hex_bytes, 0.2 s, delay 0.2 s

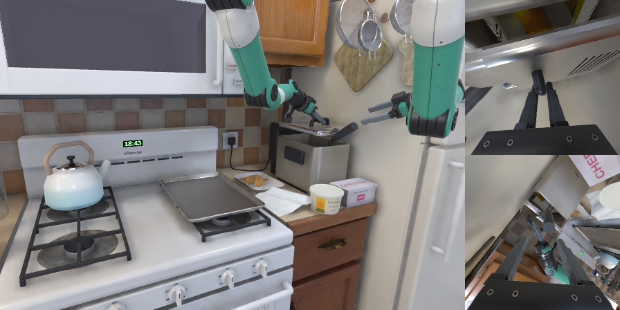R 476 112 1016, -54 37 75, -56 50 -65, 62. L 370 162 1207, 70 52 49, -48 -17 86, 16. Base. Camera 446, 1 25 97, 100 -2 0

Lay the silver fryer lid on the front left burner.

8008008008008008003998648126986757A374CFF1800800800
